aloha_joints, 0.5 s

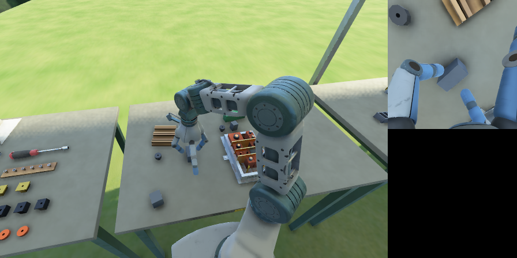R joints 44 -77 11 110 0 59 123, 474 74 60, 0 0 -100, 0 -100 0, 50, tips 0 -34 158, 124 0 138, 0 35 157, -124 0 138. Torso joints 528. Base. Camera 20 147 652, 69 -14 -71, -20 -98 0
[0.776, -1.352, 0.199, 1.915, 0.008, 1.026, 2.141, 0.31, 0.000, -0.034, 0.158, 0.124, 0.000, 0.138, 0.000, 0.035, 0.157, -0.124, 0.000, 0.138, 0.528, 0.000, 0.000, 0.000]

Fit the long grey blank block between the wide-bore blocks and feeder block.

[0.779, -1.354, 0.221, 1.937, 0.007, 0.980, 2.142, 0.11, 0.000, -0.016, 0.154, 0.121, 0.000, 0.141, 0.000, 0.013, 0.152, -0.121, 0.000, 0.141, 0.528, 0.000, 0.000, 0.000]
